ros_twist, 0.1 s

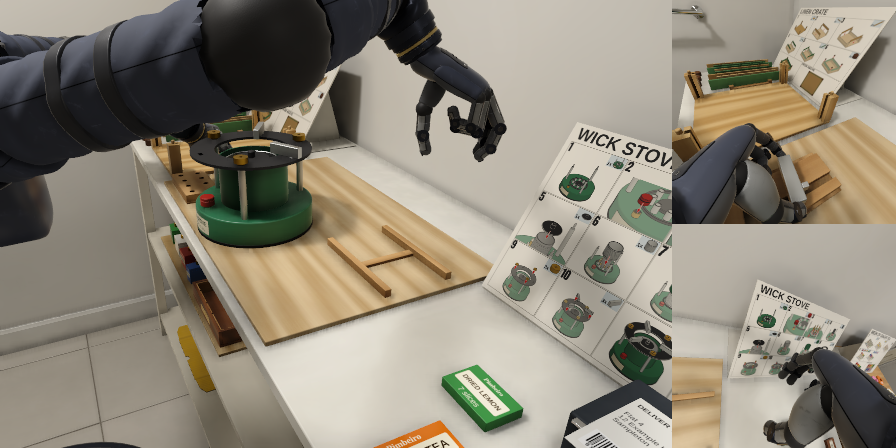R 610 -330 261, 0 1 -100, 77 -64 0, 56, tips 15 11 124, 24 82 125, 6 82 126, -10 40 66, -21 39 60. L 547 301 65, 61 -16 -78, -25 -97 0, 41, tips 15 -6 125, 15 -79 125, 6 -44 64, -10 -41 57, -21 -40 52. Base. Camera 103 -832 479, 49 76 -43, 85 -53 2

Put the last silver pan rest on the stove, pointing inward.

right_twist: {linear: {x: 0.000, y: 0.000, z: 0.000}, angular: {x: 0.00, y: 0.00, z: 0.00}}
right_gripper: {position: 0.056}
right_thumb: {thumb_x: 0.000, thumb_y: 0.000, thumb_z: 0.000}
right_index: {index_x: 0.000, index_y: 0.000, index_z: 0.000}
right_middle: {middle_x: 0.000, middle_y: 0.000, middle_z: 0.000}
right_ring: {ring_x: 0.000, ring_y: 0.000, ring_z: 0.000}
right_little: {little_x: 0.000, little_y: 0.000, little_z: 0.000}
left_twist: {linear: {x: 0.000, y: 0.000, z: 0.000}, angular: {x: 0.00, y: 0.00, z: 0.00}}
left_gripper: {position: 0.026}
left_thumb: {thumb_x: 0.000, thumb_y: 0.000, thumb_z: 0.000}
left_index: {index_x: 0.000, index_y: 0.000, index_z: 0.000}
left_middle: {middle_x: 0.000, middle_y: -0.010, middle_z: -0.005}
left_ring: {ring_x: 0.000, ring_y: 0.000, ring_z: 0.000}
left_little: {little_x: 0.000, little_y: 0.000, little_z: 0.000}
cmd_vel: {linear: {x: 0.000, y: 0.000}, angular: {z: 0.00}}
